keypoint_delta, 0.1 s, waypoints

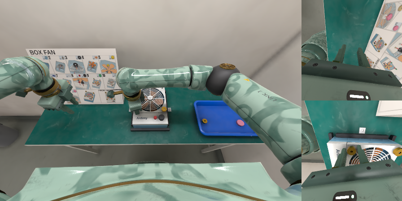R -72 476 247, 0 100 0, -27 0 96, 33. L -348 422 228, 0 100 0, 4 0 100, 36. Base. Camera 563, 0 85 53, 100 0 0

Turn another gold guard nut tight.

R500500500534500521465500480 L501500501500501503499500494 B500500500
